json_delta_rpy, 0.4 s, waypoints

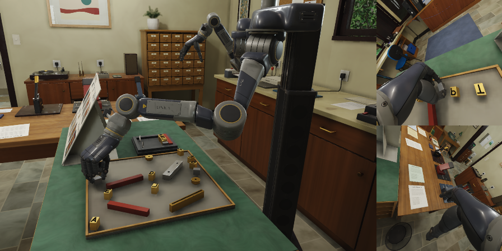R 340 -400 312, 0 -1 -100, 97 -26 0, 96, tips 15 -12 123, 21 106 124, 4 106 125, -13 107 122, -28 104 102. L 596 439 28, 0 0 -100, -73 -68 0, 9, tips 15 -29 124, 15 -62 125, 7 -44 73, -10 -40 65, -21 -39 58. Base. Camera 297 1156 446, 3 -95 -32, -100 -4 2

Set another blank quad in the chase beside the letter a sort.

{"right": {"thumb": {"thumb_x": -0.1, "thumb_y": 0.1, "thumb_z": 0.0}}, "left": {"position": {"x": -0.3, "y": 0.1, "z": 24.1}, "grip": 0.00, "thumb": {"thumb_x": 1.0, "thumb_y": -14.5, "thumb_z": -4.7}, "index": {"index_x": 1.9, "index_y": 13.4, "index_z": -4.7}, "middle": {"middle_x": 0.0, "middle_y": 0.0, "middle_z": -4.3}, "ring": {"ring_x": 0.0, "ring_y": 0.1, "ring_z": -4.3}, "little": {"little_x": 0.9, "little_y": -1.0, "little_z": -4.3}}, "base": {"forward": -0.1, "left": 0.1, "turn_left": 0.0}}
